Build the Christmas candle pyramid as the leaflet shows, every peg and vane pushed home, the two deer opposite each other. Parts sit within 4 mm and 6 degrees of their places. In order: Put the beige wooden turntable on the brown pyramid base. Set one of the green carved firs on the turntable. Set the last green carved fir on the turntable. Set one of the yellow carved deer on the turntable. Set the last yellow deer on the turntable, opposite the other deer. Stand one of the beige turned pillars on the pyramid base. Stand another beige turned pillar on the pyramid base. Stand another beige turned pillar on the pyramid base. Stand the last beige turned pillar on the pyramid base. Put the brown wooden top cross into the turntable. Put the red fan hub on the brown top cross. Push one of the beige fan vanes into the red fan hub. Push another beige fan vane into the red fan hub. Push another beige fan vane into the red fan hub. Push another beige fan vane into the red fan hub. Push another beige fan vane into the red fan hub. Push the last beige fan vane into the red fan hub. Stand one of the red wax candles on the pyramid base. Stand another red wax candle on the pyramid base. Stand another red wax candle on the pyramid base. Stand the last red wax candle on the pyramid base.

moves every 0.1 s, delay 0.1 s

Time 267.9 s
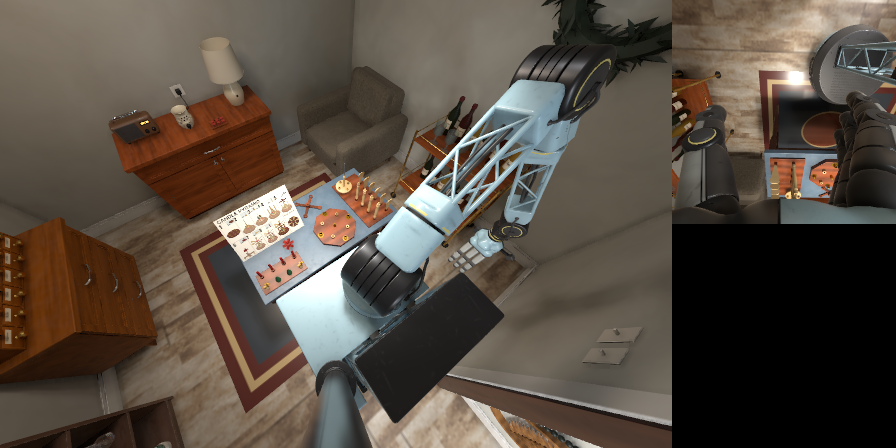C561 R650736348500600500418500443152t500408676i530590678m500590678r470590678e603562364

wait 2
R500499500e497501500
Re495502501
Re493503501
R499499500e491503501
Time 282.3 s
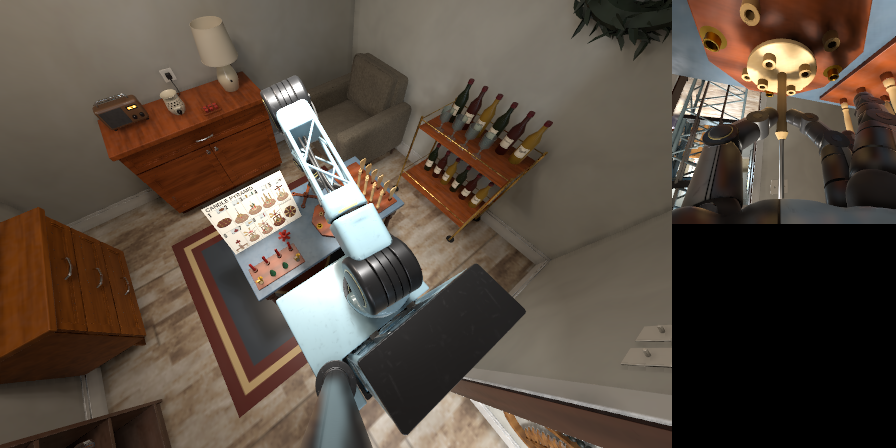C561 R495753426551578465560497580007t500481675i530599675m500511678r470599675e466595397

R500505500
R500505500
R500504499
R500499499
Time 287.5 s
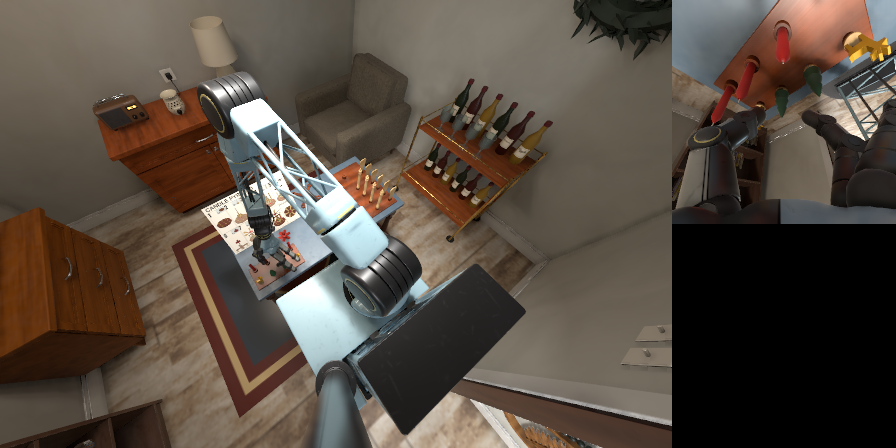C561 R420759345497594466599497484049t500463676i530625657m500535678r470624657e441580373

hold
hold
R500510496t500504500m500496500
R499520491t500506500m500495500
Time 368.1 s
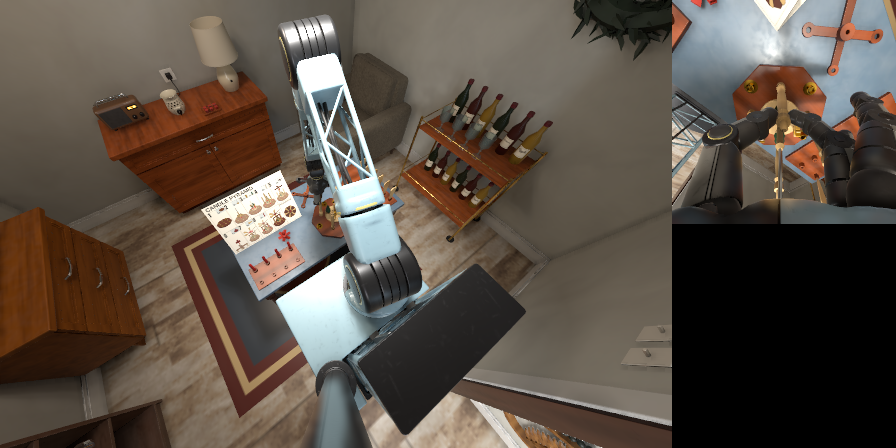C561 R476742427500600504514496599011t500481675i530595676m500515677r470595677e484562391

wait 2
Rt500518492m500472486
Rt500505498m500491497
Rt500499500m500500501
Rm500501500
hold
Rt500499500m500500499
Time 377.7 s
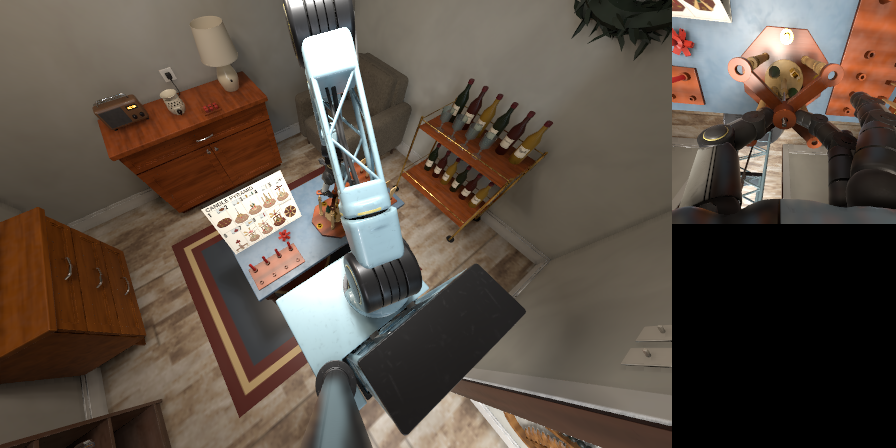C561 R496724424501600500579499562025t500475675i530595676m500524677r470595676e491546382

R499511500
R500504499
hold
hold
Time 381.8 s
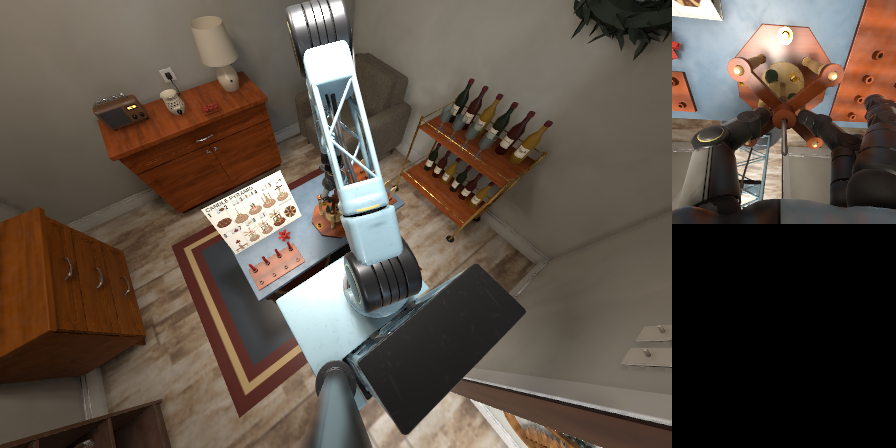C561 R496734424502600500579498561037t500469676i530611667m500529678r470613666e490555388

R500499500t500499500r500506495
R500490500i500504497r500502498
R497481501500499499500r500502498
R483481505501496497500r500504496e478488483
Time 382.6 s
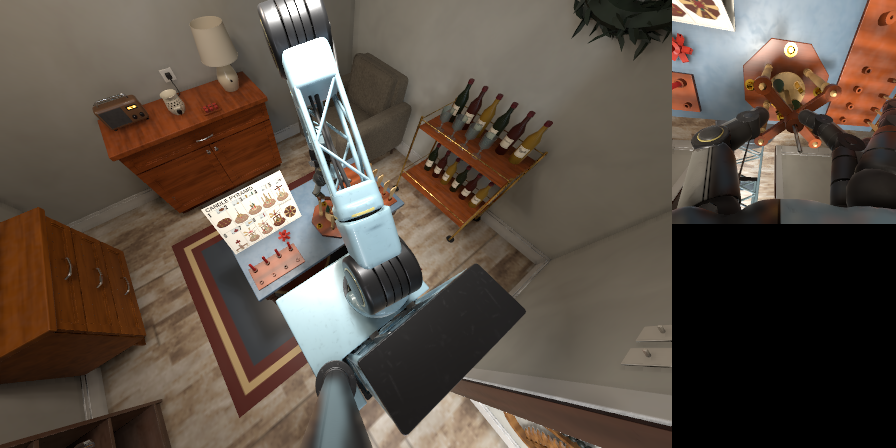C561 R484727425508600503574492567039t500467676i530624657m500530678r470622660e478551380

R443510469503497495500e450509473
R446517468503498496500e450514474
R448523468e449520474
R450529469e453526478
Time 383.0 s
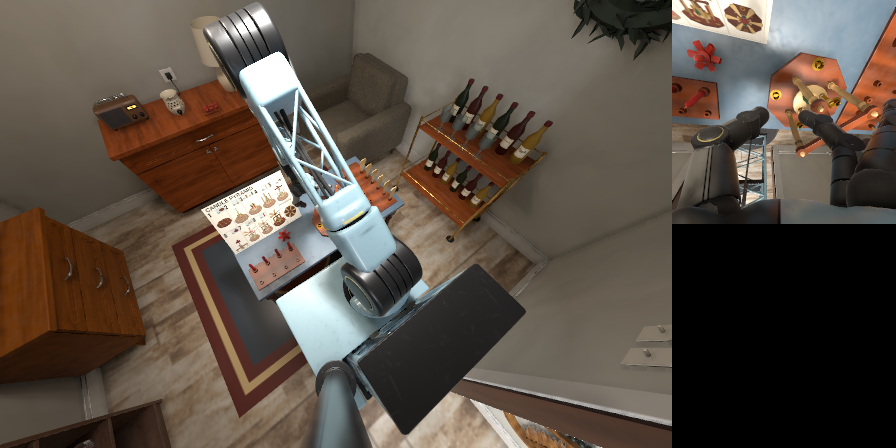C561 R461731414514599508570484570039t500467676i530624657m500530678r470622660e456554369

R452533471500500501500
R455538475499500503500
R458541477497499506500
R462545480495498508500
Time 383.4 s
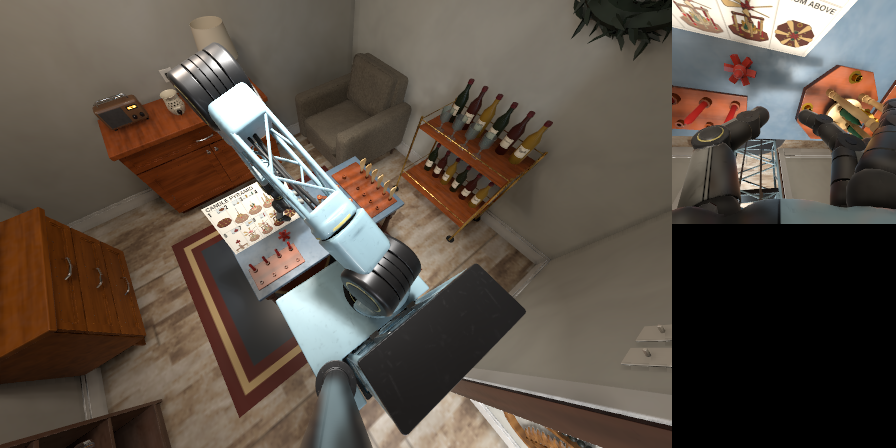C561 R441744402514599508570485570039t500467676i530624657m500530678r470622660e439566362

R467546484495498509500
R476540489496498508500
R485531493497499506500
R494517497
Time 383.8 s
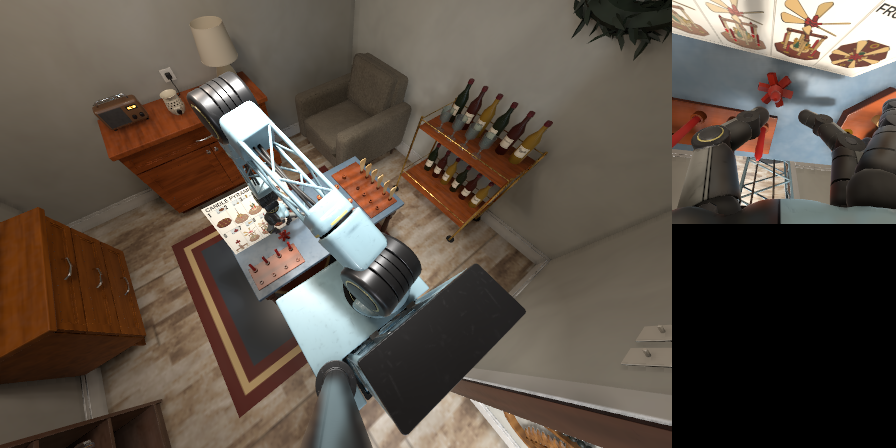C561 R427763394504600502569496572039t500467676i530624657m500530678r470622660e438581370

hold
R501499501500500502500
hold
hold
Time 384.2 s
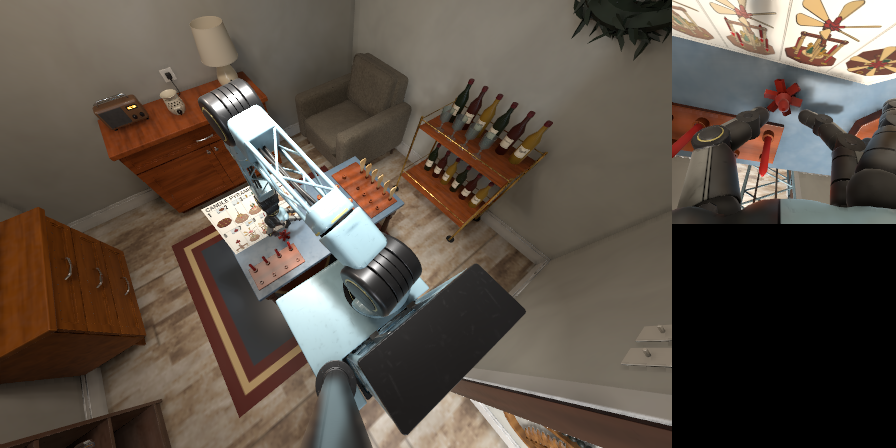C561 R425767394501600500569499573039t500467676i530624657m500530678r470622660e440585374

hold
hold
R500510500t500503500m500497500r500503497
R500520501t500505500m500495500
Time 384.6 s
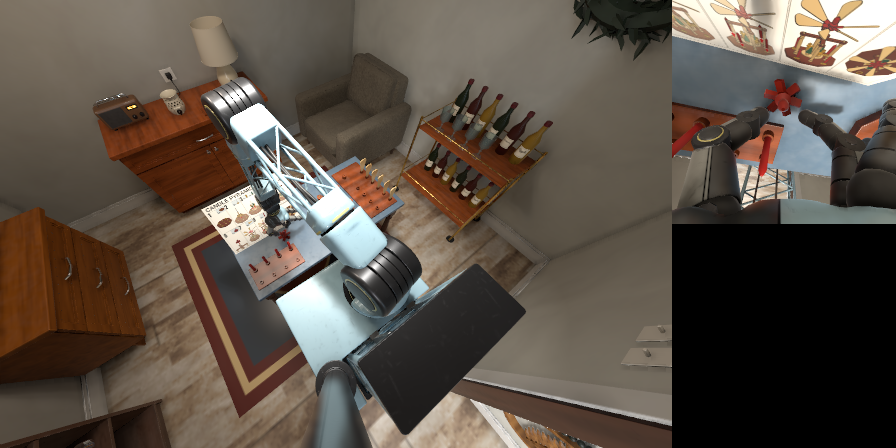C561 R425767394501600500569499573039t500467676i530624657m500530678r470622660e440585375

R501524500t500505500
R501520500t500505500m500495500
R501511500t500505500m500495500
R500504500t500505500m500495500
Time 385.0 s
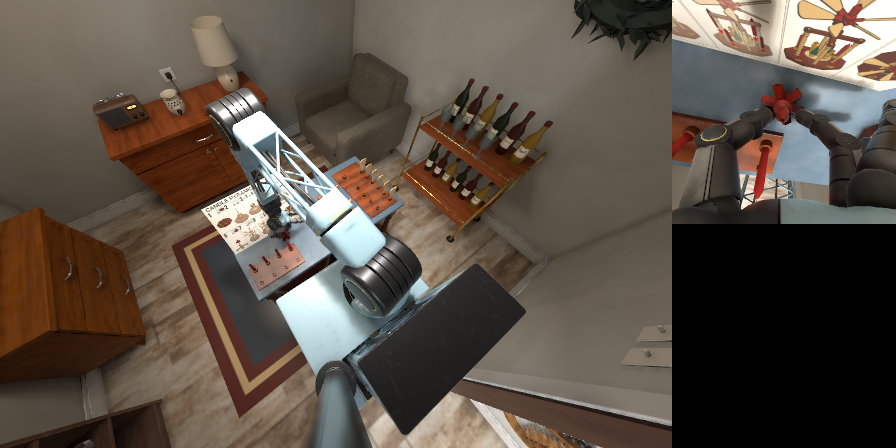C561 R425775394501600500569499572030t500472676i530624657m500525678r470621660e439592377

Rt500505500m500495500
Rt500505500m500495500
Rt500505500m500495500
Rt500505500m500495500
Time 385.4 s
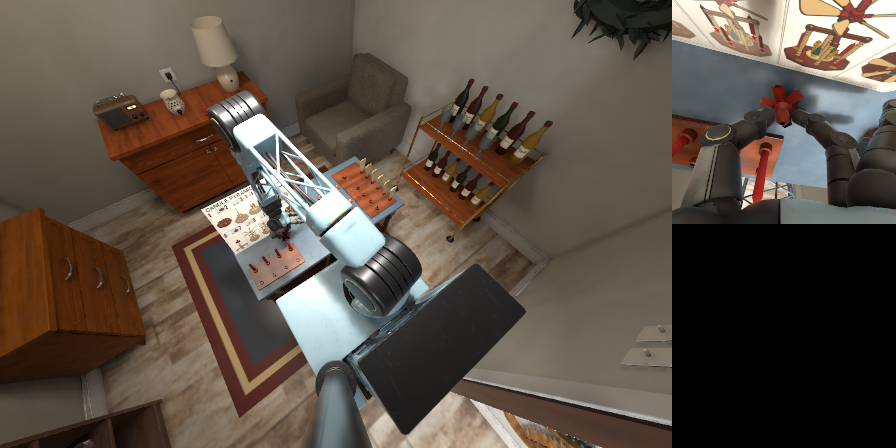C561 R425776394501600500569499573019t500478676i530624657m500520678r470621660e439594377

Rt500502500m500495500
Rt500509496i500498502m500486494r500502498
Rt500518492i500493506m500472486r500499501
Rt500527487m500461477r500495504
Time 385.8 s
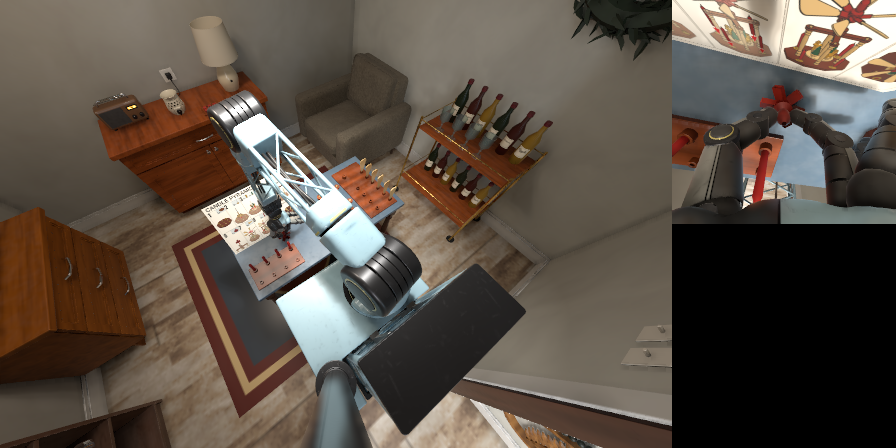C561 R425776394501600500569499573012t500480676i530624658m500516678r470620661e439593377

Rt500525487i500492506m500463478r500493506
Rt500526487i500492506m500462478r500492506
R501498500i500492506r500493505
R503489502500499500500t500525488i500492505r500495503
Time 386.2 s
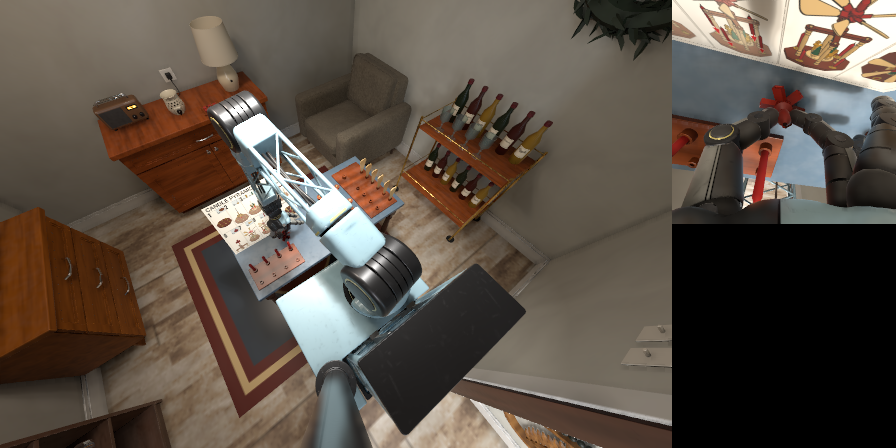C561 R425776394501600500569499573010t500482675i530614666m500516677r470612668e439594377

R507478505500496500500i500492505
R517466512500491500500i500492505m500461478r500501499
R527458518499486499500i500492505
R534454523499482499500i500492504
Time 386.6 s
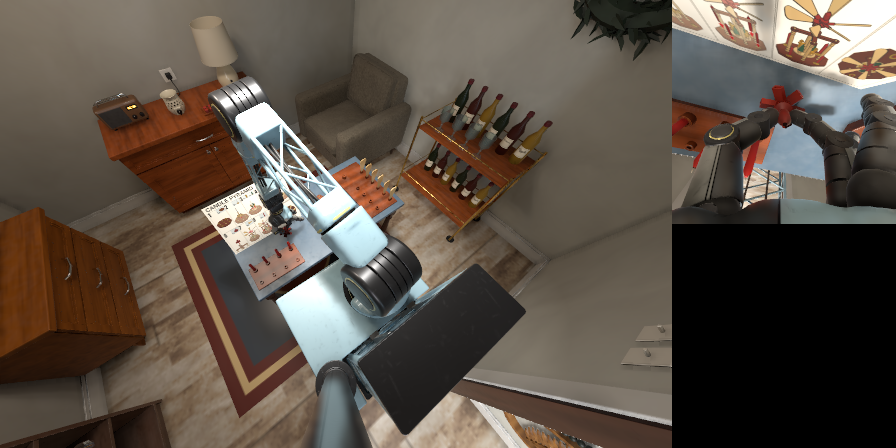C561 R430766397501600501562499578010t500482675i530604672m500516677r470603673e443586378

R536453524498481500500
R537453525499482500500
R537453525499482500500i500496501e553459510
R537453522499483500500e554461506
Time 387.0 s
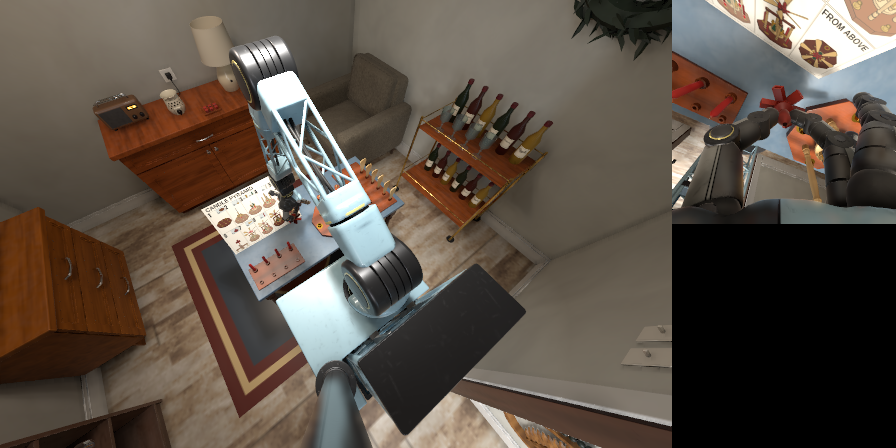C561 R445746407501600500539500592010t500482675i530597675m500516677r470603673e460568382

R539453521499484500500e555462502
R540453519499484500500e555463498
R541454518499485500500e556464496
R542455517500486500500e556467493
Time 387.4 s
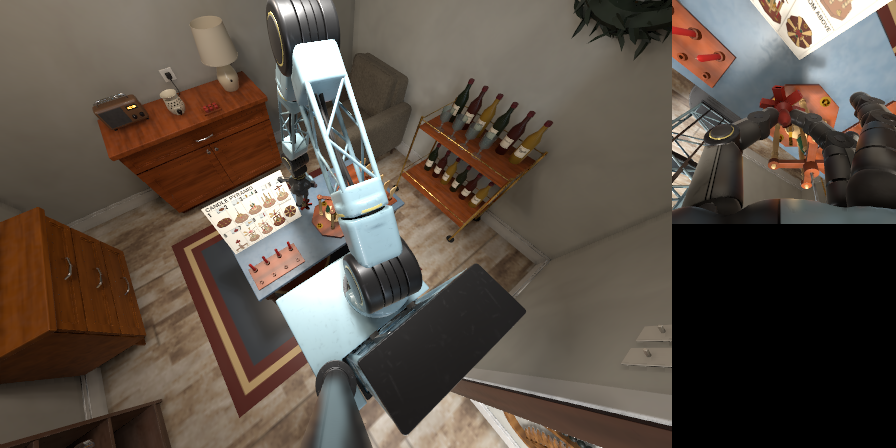C561 R461727416500600500516500599010t500482675i530594676m500516677r470603673e483551383

R544457515500486500500e556469490
R547460513500486500500
R548465512499487500500
R547475510499488500500
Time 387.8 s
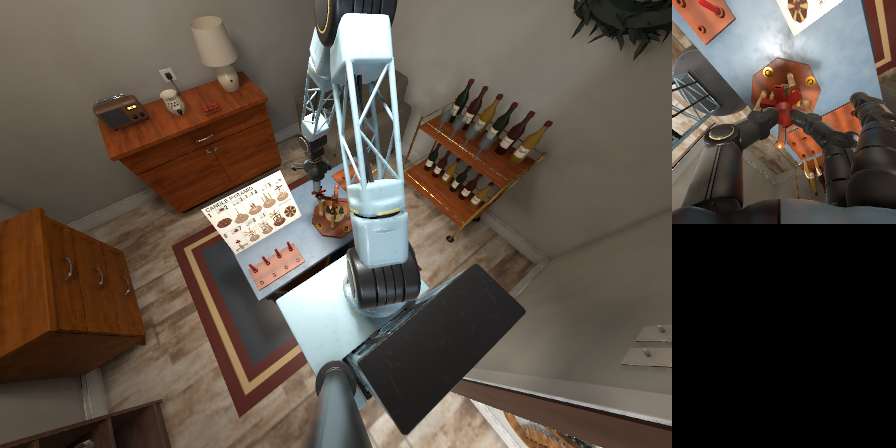C561 R480709422500600501496499600010t500482675i530594676m500516677r470603673e505538379

R543486507500490500500
R531498504500493500500
R518506502
R507507501
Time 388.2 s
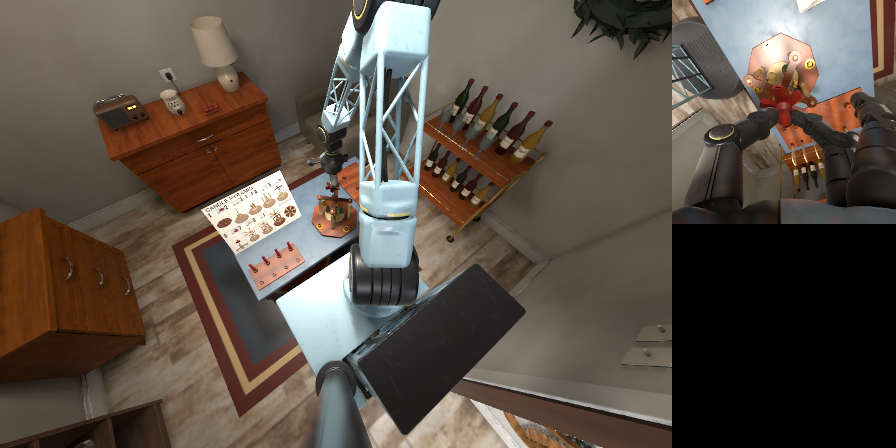C561 R495705425500600501483499599010t500482675i530594676m500516677r470603673e521534376

R502503500
hold
hold
hold
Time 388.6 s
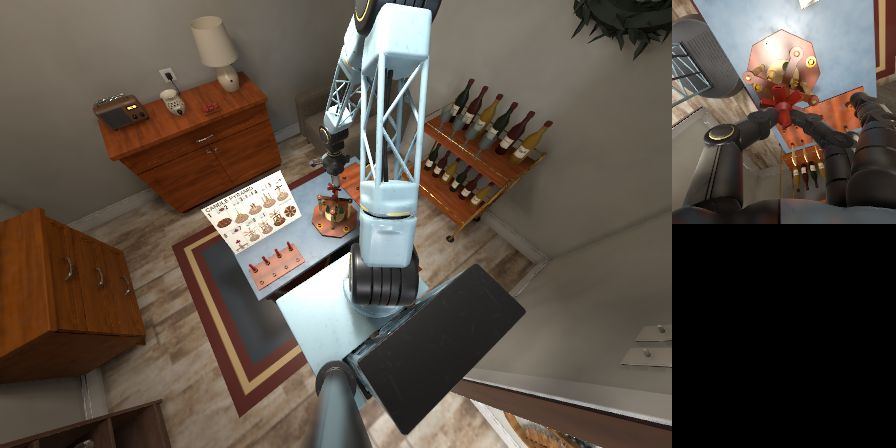C561 R496706425500600501483499599010t500482675i530594676m500516677r470603673e522535377

hold
R501501499501500500500
R501502497503499500500
R501504498
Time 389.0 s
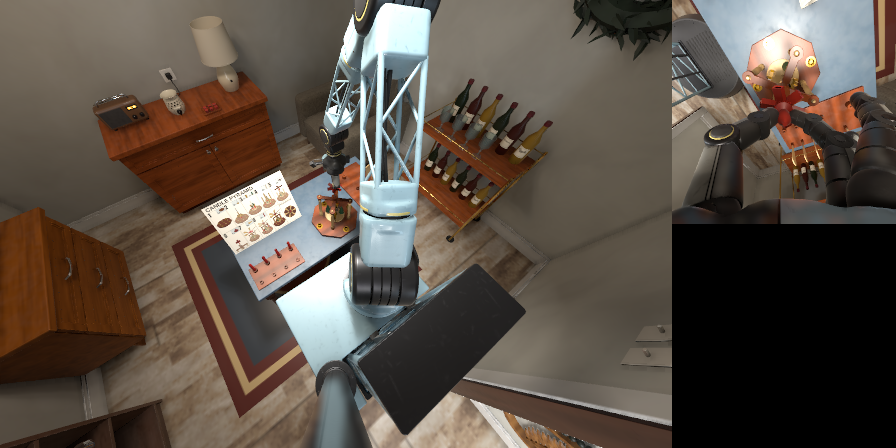C561 R496706424500600502483498599010t500482675i530594676m500516677r470603673e522535377

R501504499501500500500
R500505500
R500505500
R500505499
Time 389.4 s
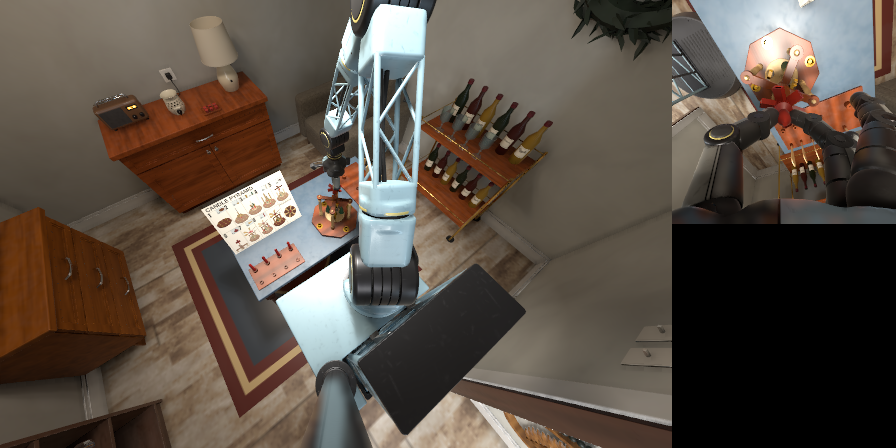C561 R496708424500600503483497598010t500482675i530594676m500516677r470603673e520535377

R500504499
R500504499
R500505499
R500505499
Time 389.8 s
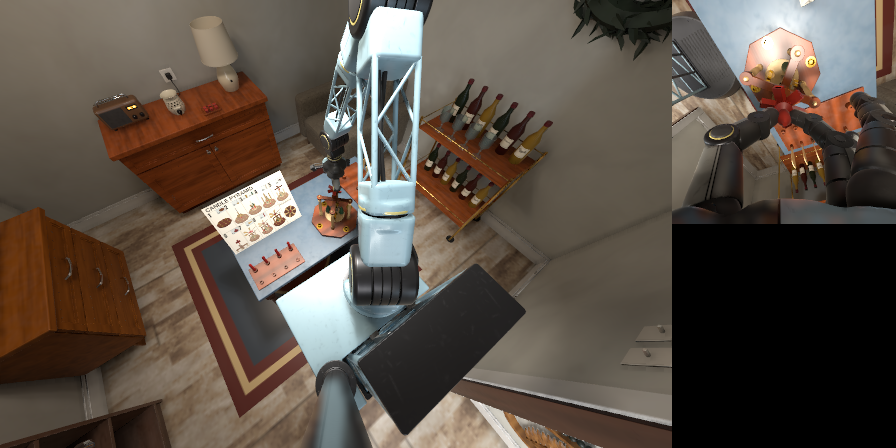C561 R496710424500600503483497598010t500482675i530594676m500516677r470603673e519536378

R500505500
R500505500
R500505500
R500505500
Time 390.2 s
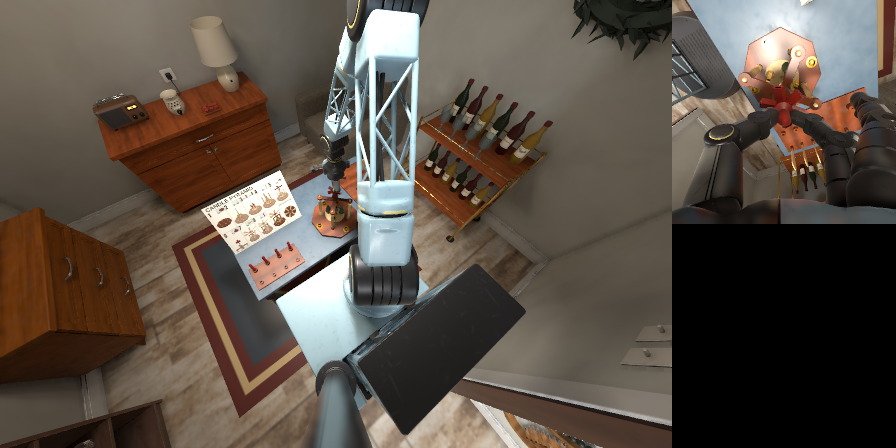C561 R496712424500600503483497598010t500482675i530594676m500516677r470603673e519538380

R500504500
R500500500
hold
R500500500
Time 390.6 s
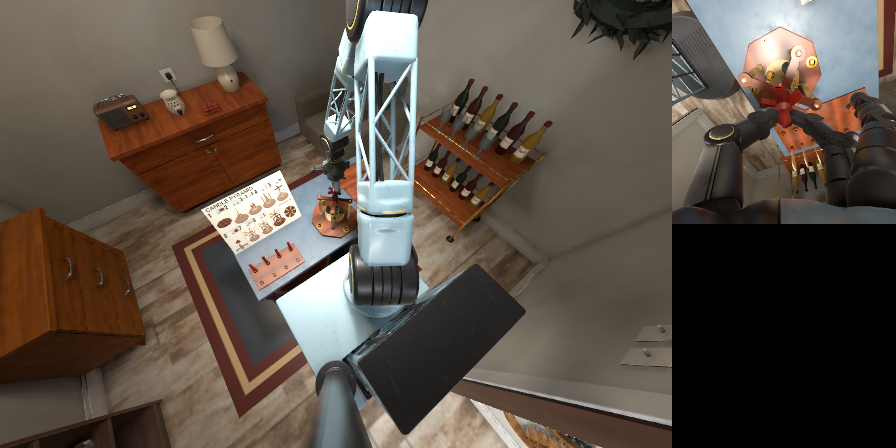C561 R496713424500600503483497598010t500482675i530594676m500516677r470603673e518538380

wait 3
Rt500519492m500469484r500504498
Rt500506498m500489496r500501499
Rt500499500m500500501r500501500
Rm500501500r500499501
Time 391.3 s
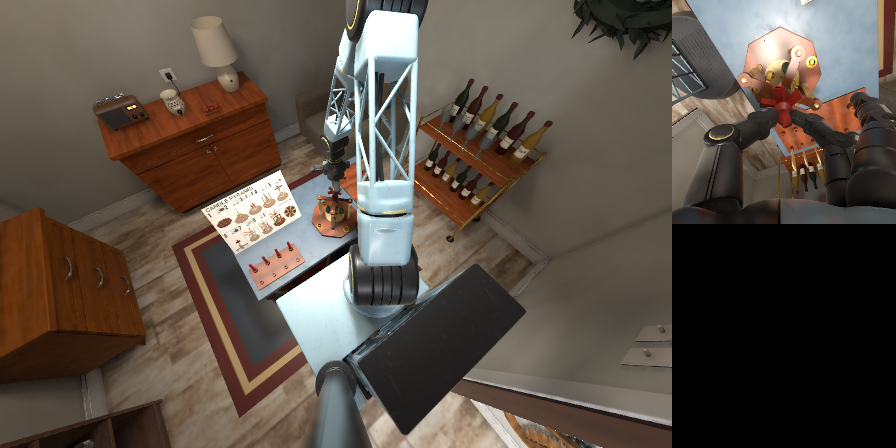C561 R496713424500600503483497598011t500482675i530594676m500516678r470604673e518538380

Rt500499500r500496503
Rm500500499
Rt500497500i500504498m500503500r500502499
Rt500495500m500504500r500505497
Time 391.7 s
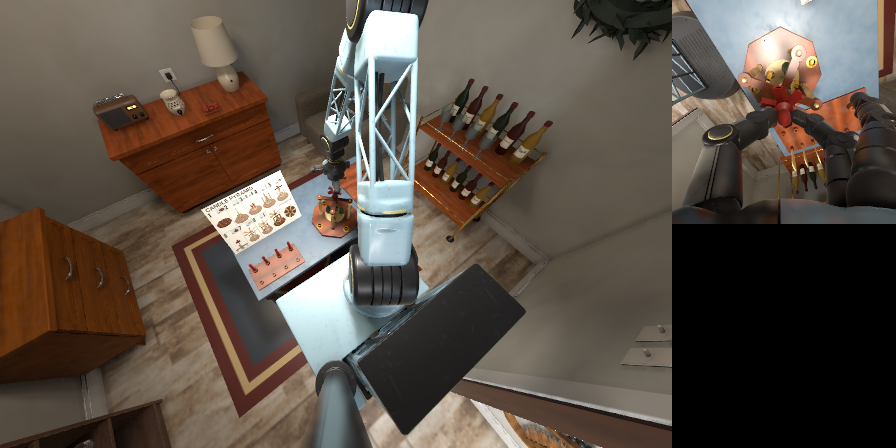C561 R496713424500600503483497598015t500480675i530594676m500518678r470601675e518538380

Rm500505499
Rt500498500i500511495m500503500r500510494
Rt500499500i500514492m500501500r500512491
Ri500520488r500508494
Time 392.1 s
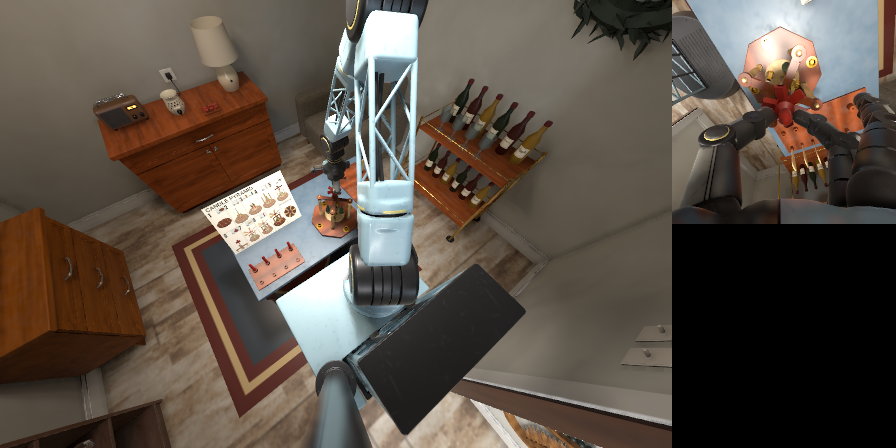C561 R496713424500600503483497598024t500476675i530599673m500523677r470606671e518538380

Ri500517488r500512490
Ri500513491r500512490
Ri500507494r500510492
R500498500
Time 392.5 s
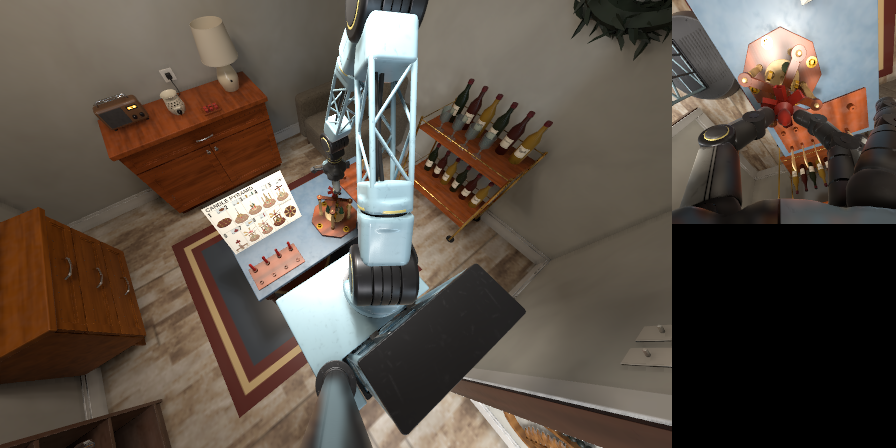C561 R496713424500600503483497598024t500475675i530621660m500523678r470614666e518538380

R500490500r500504497
R502482500500501500500i500501499r500505496
R510483500500507500500i500501499r500505496
R519492503500514500500r500505496
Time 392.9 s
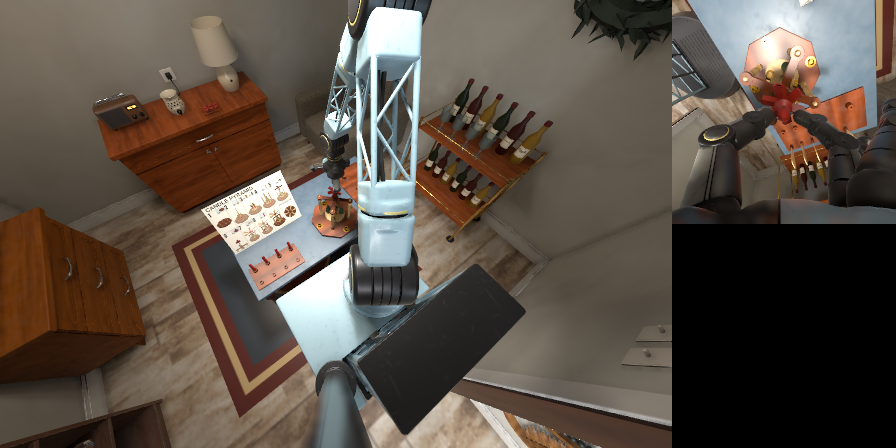C561 R497709424500600503483497599024t500475675i530624657m500523678r470619663e520536378

R528504506499522499500r500504496
R534511508499528499500
R537515509499531499500r500504497
R537515511500531499500r500503497
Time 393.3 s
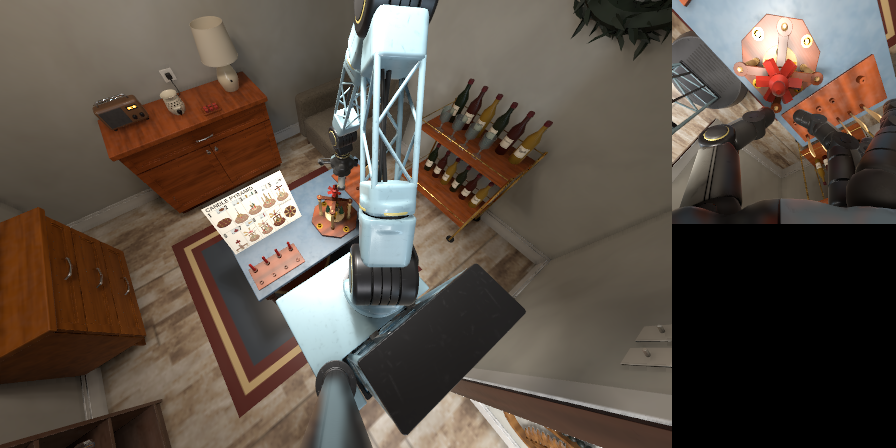C561 R507709426501600502512498599024t500475675i530624657m500523678r470621660e522535378

R535516513500531499500r500504496
R534516514500531498500r500502498
R533516515501531498500r500501499
R533516515501530498500
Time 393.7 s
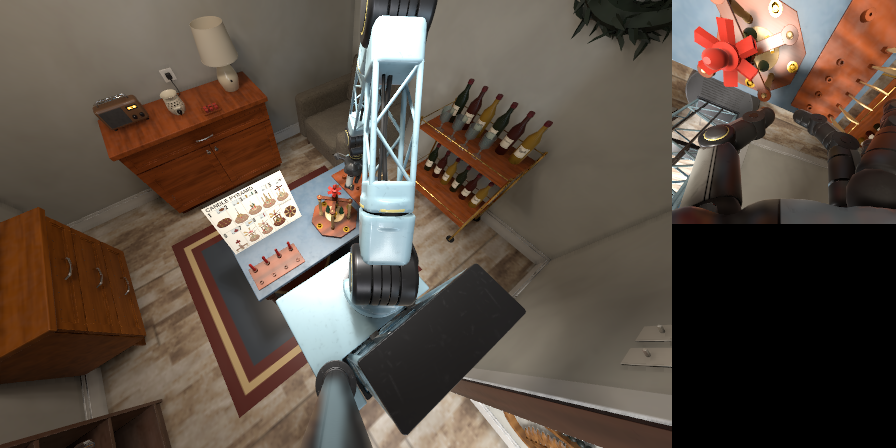C561 R522716431503600500554498584024t500475675i530624657m500523678r470624657e524541383

R533516515501530499500e507518514
R533516515501531499500e508518514
R533517514501531498500e507520515
R533518515501530498500e506521515
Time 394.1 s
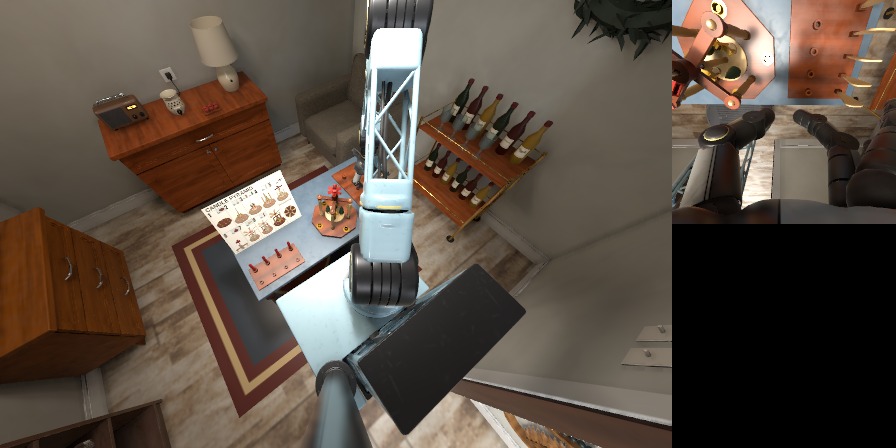C561 R536722437504600499585497552024t500475675i530624657m500523678r470625657e527549389

R532519515501530499500
R534519515501531499500
R534518514501531499500
R533518514501530499500
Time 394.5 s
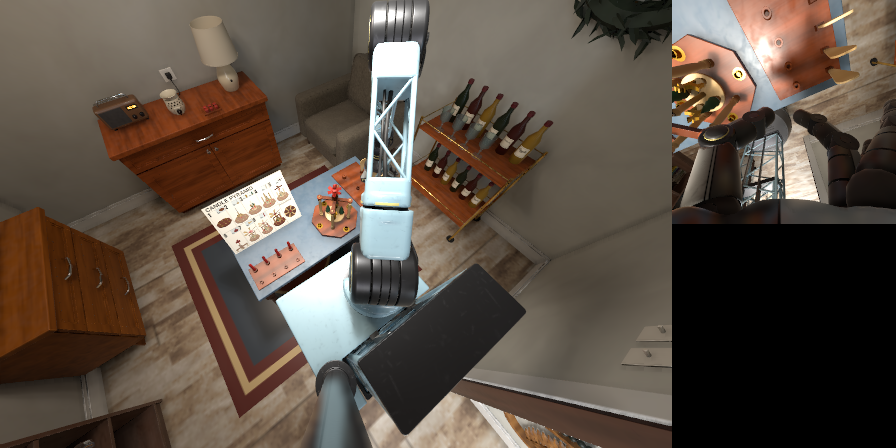C561 R549730444505600497599495510024t500475675i530624657m500523678r470625657e530558396

R534518513501530498500
R534517513501530498500
R533515513501531499500
R533514513501531499500
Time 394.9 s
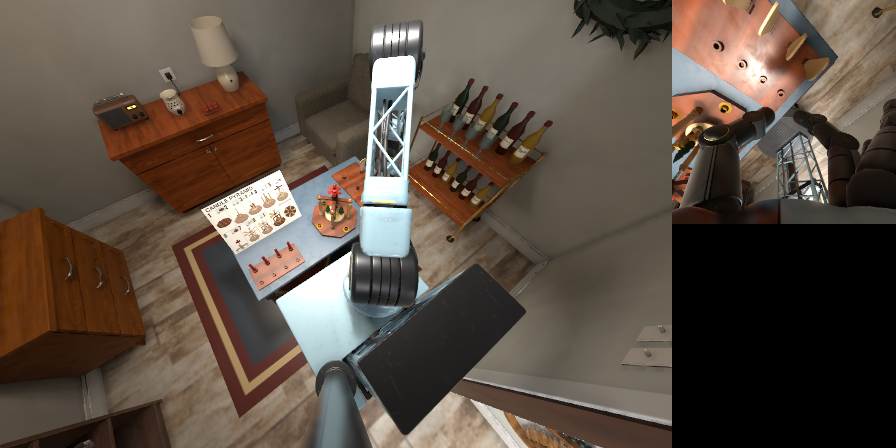C561 R563738449505600495594494466024t500475675i530624657m500523678r470625657e533568402

R533514512501530499500
R530514512501528498500
R524514510501523498500
R516514507501516499500
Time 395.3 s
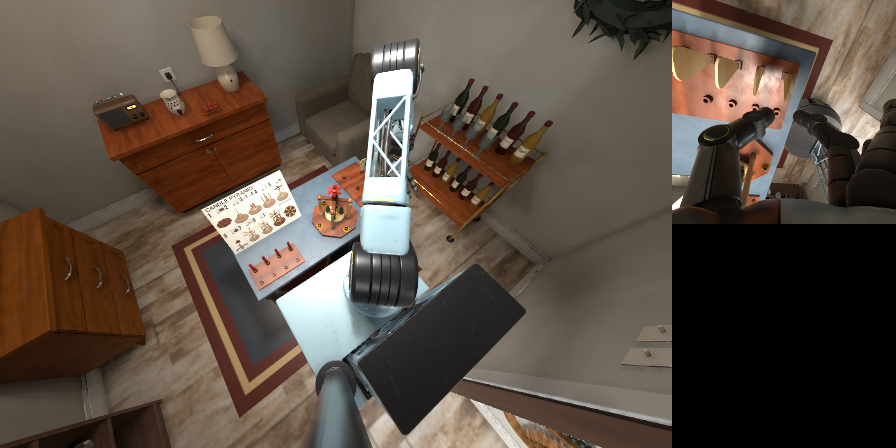C561 R577743454504600494570493429024t500475675i530624657m500523678r470625657e535579406

R509509503
R503503500501502500500
hold
hold
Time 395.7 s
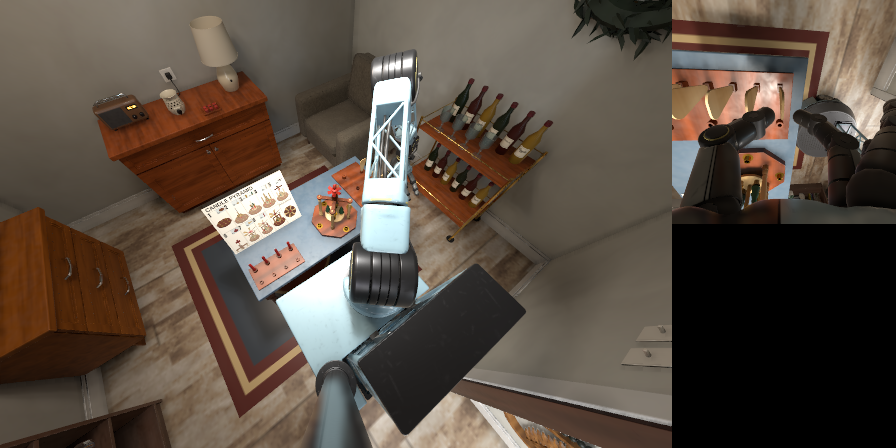C561 R581747456504600494559493420024t500475675i530624657m500523678r470625657e537584408

hold
hold
R499510500t500502500m500497500e503507502
R499520500t500504500m500496500e506516505
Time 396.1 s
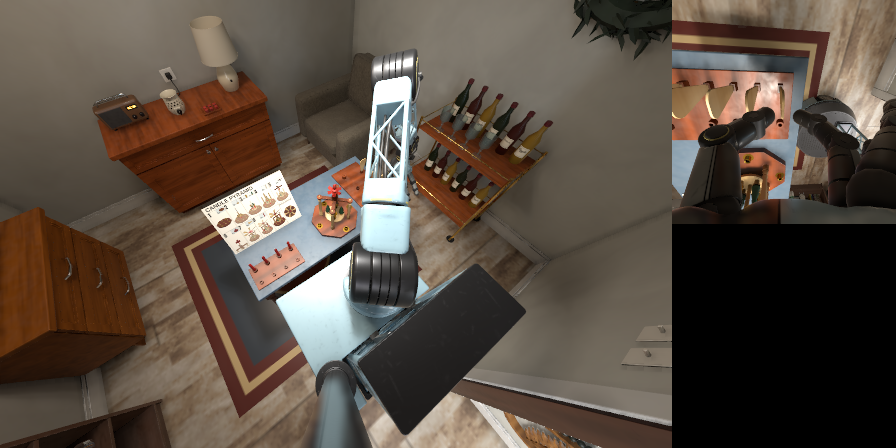C561 R581747456504600495559494420024t500475675i530624657m500523678r470625657e537584408

R499525499m500496500e505519506
R500521500t500504500m500496500e503517505
R499512499t500504500m500496500e502510503
Rt500504500m500496500e502504501
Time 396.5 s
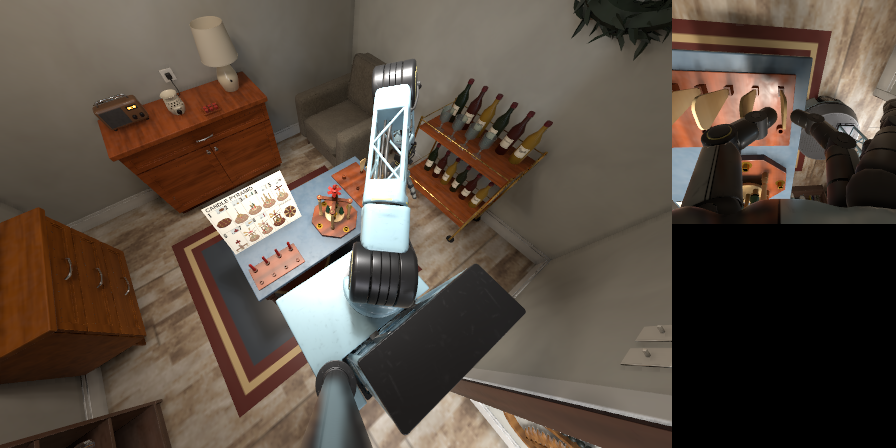C561 R581756456504600494559493420016t500479675i530625657m500519678r470625657e538591410

R500500500t500504500m500496500
Rt500504500m500496500
Rt500504500m500496500
Rt500504500m500495500
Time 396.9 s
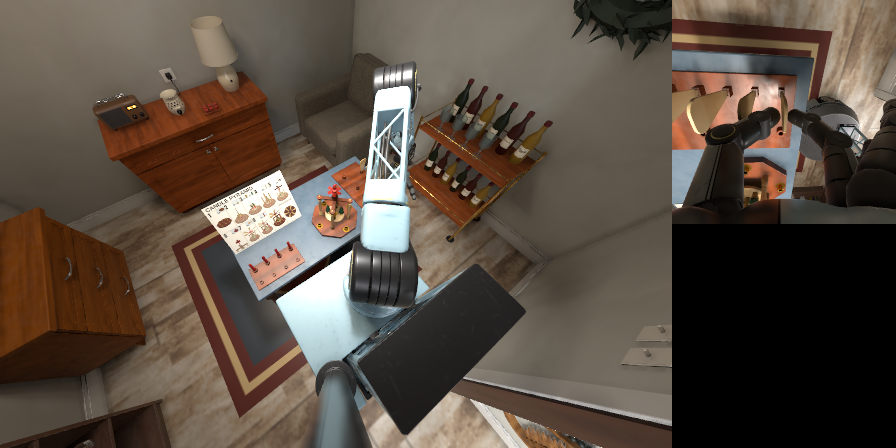C561 R581757456504600495559494420007t500483675i530625657m500514678r470625657e539592410

Rt500504500m500495500
Rt500504500m500495500
Rt500504498i500499501m500492496r500499501
Rt500513493i500495504m500478488r500494505
Rt500522488i500493506m500465478r500493506
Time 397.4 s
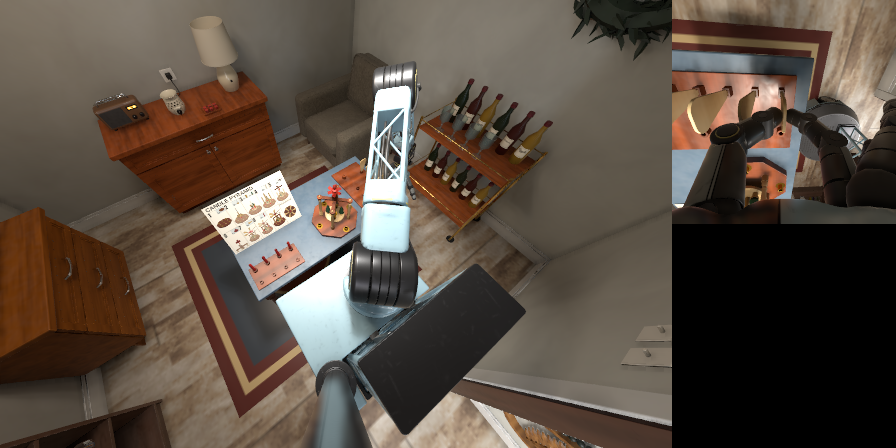C561 R581757456504600495559494420000t500487676i530624657m500510679r470625657e539591410

Rt500524486i500492506m500463476r500492506
R500498500t500524487i500492506r500492506
R500490500i500492506r500492506
R499481500i500492505r500492505
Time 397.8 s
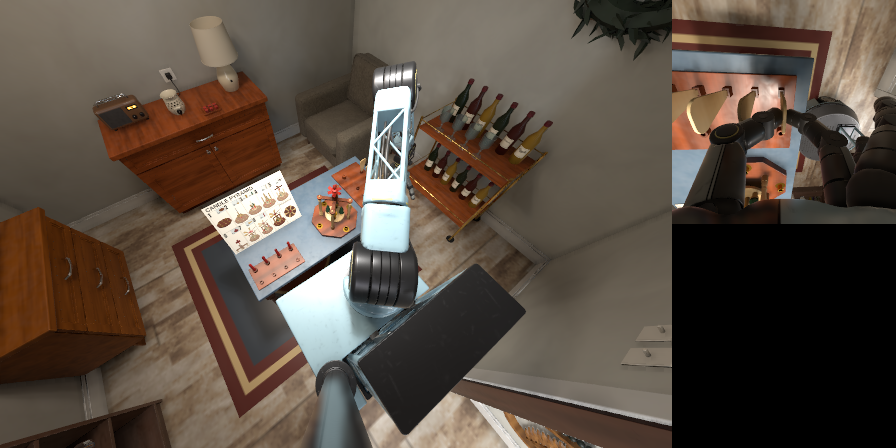C561 R581757456504600495559493420000t500488674i530616663m500509677r470616664e539591410

R495476499499498505500i500492505r500492505
R489476497497495512500i500492505r500492505
R483479495496492519500i500492505r500492505
R477480494496490524500i500492504r500492505
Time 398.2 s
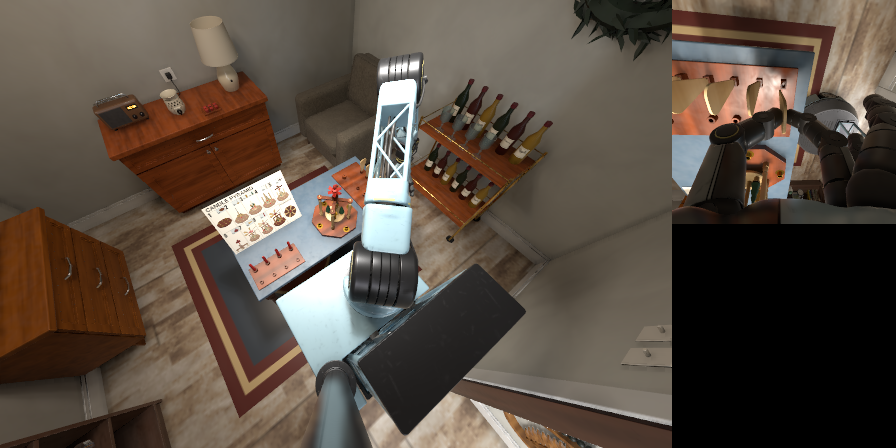C561 R579749456497600493562496422000t500488674i530607670m500509677r470606670e543584407

R473480493497489527500i500492504r500492504
R472478492498488529500i500493504r500494503
R472477491498488529500
R471476490499488529500
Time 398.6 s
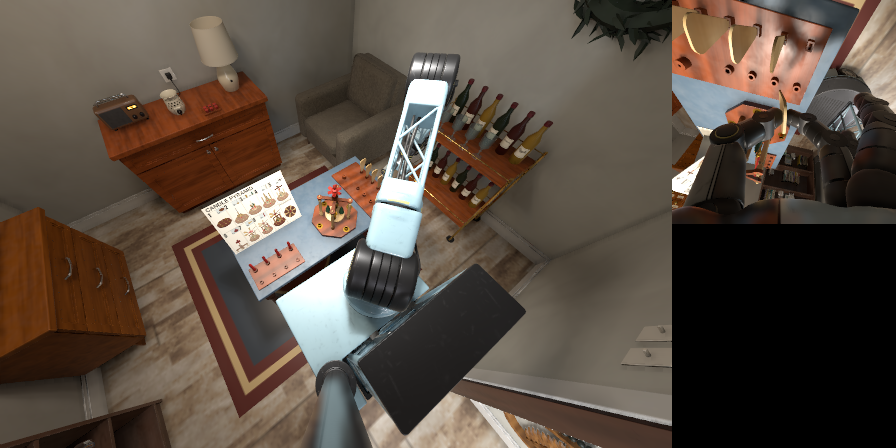C561 R567740453465593486571516432000t500488674i530598675m500509677r470597675e561582402

R468477490499488529500
R467478489499488530500r500498500
R467479489499489530500
R467479489499489529500e527533497
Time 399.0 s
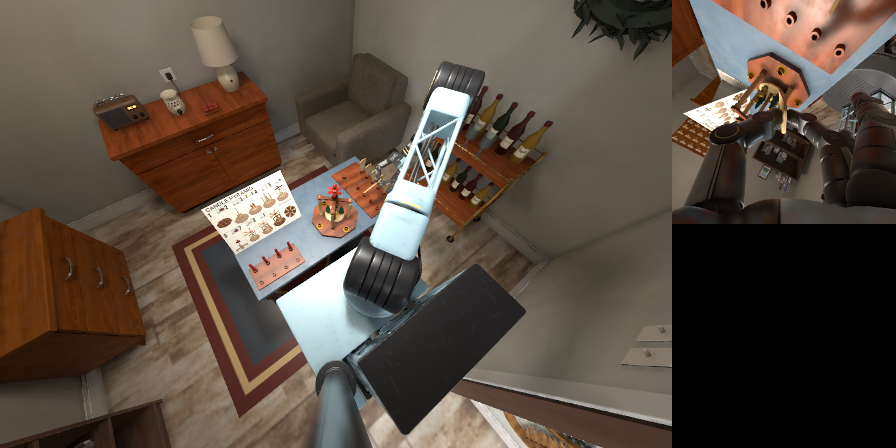C561 R554730448436573476571543444000t500488674i530595676m500509677r470595676e574588399

R469479490499489529500
R471480491499489529500
R475483492499491526500
R478486493499492522500
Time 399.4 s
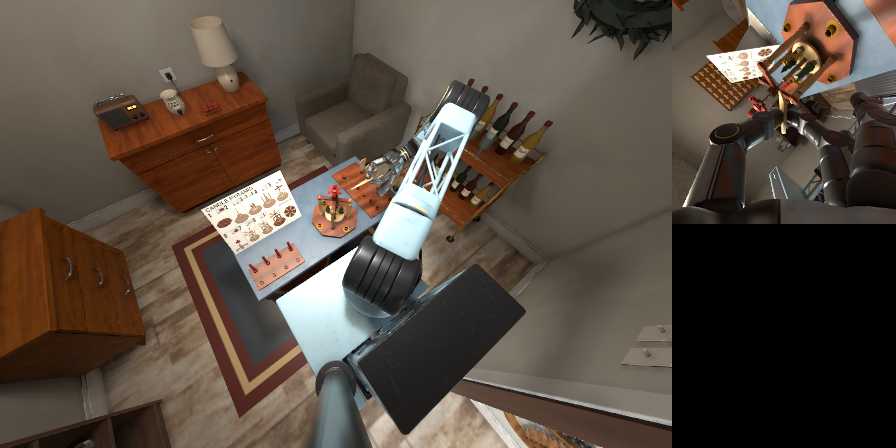C561 R541721444418544463557568454000t500488674i530595676m500509677r470594676e583600398

R481491494499495516500
R484496495499497510500
R491499496499499505500
hold
